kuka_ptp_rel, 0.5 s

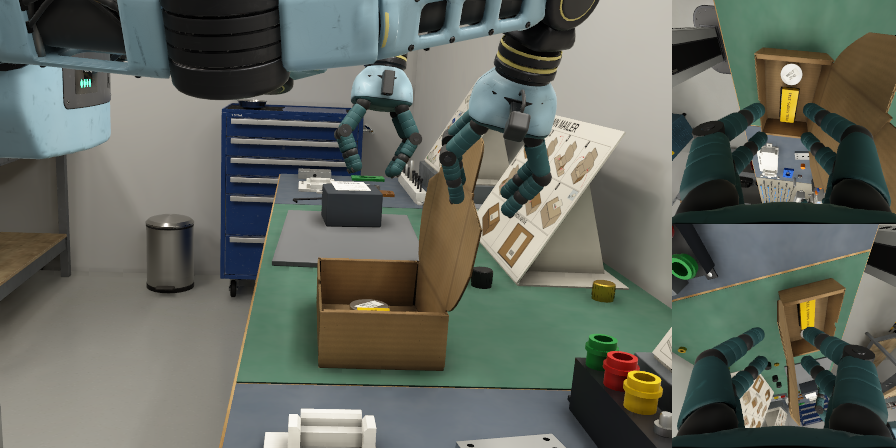R joints 85 31 -70 60 -80 97 42, 580 -162 229, -11 37 -92, -97 16 18, 39, tips 18 -28 131, 19 28 131, -19 28 131, -19 -27 132. L joints 77 31 -66 92 -91 99 63, 484 76 218, -7 -22 -97, 100 5 -9, 39, tips 19 28 131, 19 -28 131, -19 -27 131, -19 28 131. Torso joints 766. Base. Camera 383 -914 357, 5 97 -22, 100 -4 4

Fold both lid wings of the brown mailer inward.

R: PTP_REL {A1 0.00, A2 -0.20, A3 -0.03, A4 -0.31, A5 0.00, A6 0.00, A7 0.21}
R: GRIP(39.2)
L: PTP_REL {A1 3.53, A2 -4.21, A3 1.99, A4 -28.42, A5 2.00, A6 1.12, A7 -17.95}
L: GRIP(39.1)
